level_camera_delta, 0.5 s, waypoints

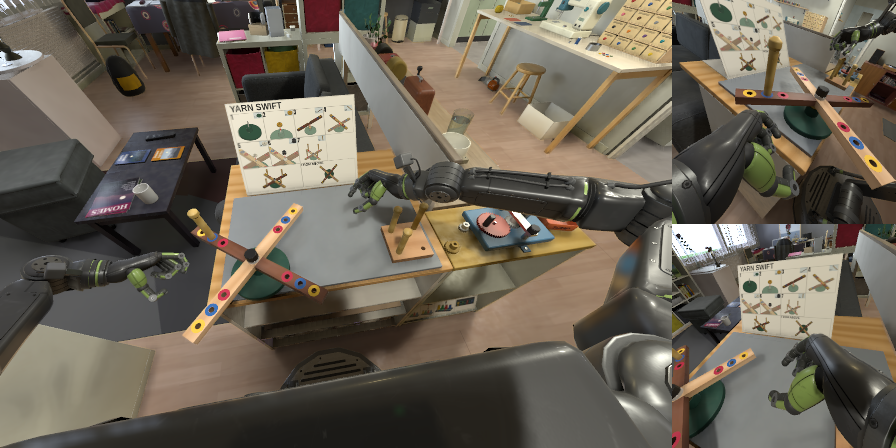R 50 436 403, -69 71 -15, -19 2 98, 28, tips 15 17 124, 15 76 125, 7 44 74, -10 41 66, -22 39 59. L -402 547 221, 70 64 -32, -42 0 -91, 29, tips 16 -16 107, 16 -77 107, 6 -43 74, -10 -40 66, -21 -39 59. Head -9 53. Camera 624, 0 80 60, 100 0 0

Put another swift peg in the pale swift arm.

R685504523502503501501t500500500m500500500r500500500l500500500 L500500500500500500501t500500500i500500500m500500500r500501500l500500500
